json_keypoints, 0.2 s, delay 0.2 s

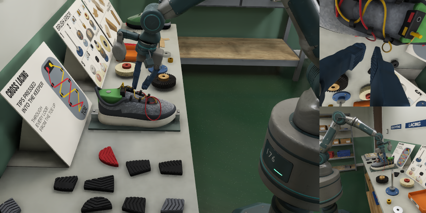R 581 -296 959, 19 -13 -97, 89 -39 22, 16. Base. Camera 849 650 1502, -29 -79 -54, -94 34 2
{"arm": {"points": [558.4, -280.4, 1076.2, 564.6, -289.3, 955.3, 596.7, -303.5, 963.4]}, "base": [0.0, 0.0, 0.000]}

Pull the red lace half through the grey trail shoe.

{"arm": {"points": [555.8, -278.0, 1052.1, 568.7, -289.0, 931.9, 599.9, -303.8, 942.0]}}
